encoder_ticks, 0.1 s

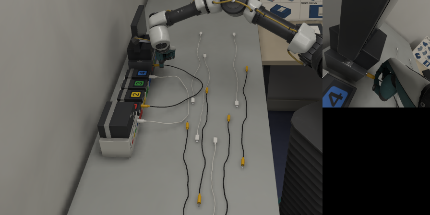R joints -35 131 56 -72 76 -72, 465 -635 891, 3 -2 -100, -54 -84 0, 0, tips 16 40 107, 19 53 109, 7 45 63, -10 43 56, -22 42 51. Torso joints 193. Base. Camera 966 748 1815, -26 -75 -62, -92 38 -8
1650,3537,2681,1224,2911,1228,0,16,40,107,19,53,109,7,45,63,-10,43,56,-22,42,51,193,0,0,2048

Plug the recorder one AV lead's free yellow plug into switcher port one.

1643,3539,2672,1229,2908,1224,0,23,69,81,27,24,81,7,45,64,-10,43,57,-22,42,51,193,0,0,2048
